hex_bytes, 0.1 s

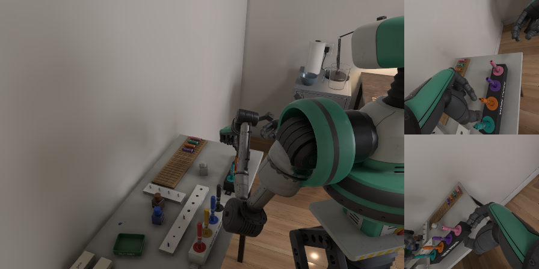R 283 735 1153, -71 30 -64, -51 40 76, 27, tips 15 26 124, 24 68 125, 6 67 125, -10 40 66, -22 39 60. L 126 701 995, 1 100 -2, 36 -2 -93, 18, tips 12 -8 124, 20 -38 112, 6 -44 74, -10 -40 66, -22 -40 59. Base. Camera 840, 0 54 84, 100 0 0

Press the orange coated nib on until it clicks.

800800800800800800B818008008008008008008008008008008008008008008007FF7FB8328397FE801CD5800800800800800800800800800800800800800800800800800800
